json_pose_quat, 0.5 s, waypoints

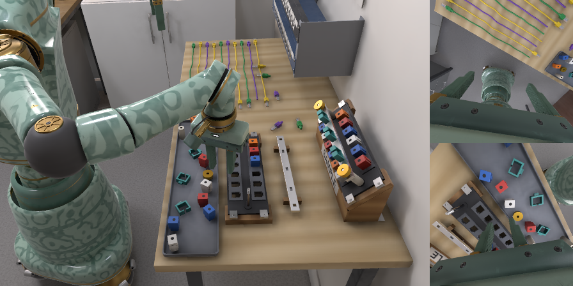R 501 -441 70, 1 -1 -100, -78 63 -1, 33. L 457 48 228, 0 0 -100, 0 -100 0, 110. Camera 360 -968 625, 18 72 -67, 96 -27 -4
{"right": {"position": [0.501, -0.441, 0.070], "rotation": [0.002, -0.430, 0.903, -0.006], "gripper": 0.033}, "left": {"position": [0.457, 0.048, 0.228], "rotation": [0.000, 1.000, 0.000, -0.001], "gripper": 0.110}}

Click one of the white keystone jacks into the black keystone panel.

{"right": {"position": [0.461, -0.449, 0.060], "rotation": [-0.001, -0.350, 0.937, -0.001]}, "left": {"rotation": [0.000, 1.000, 0.000, 0.000]}}
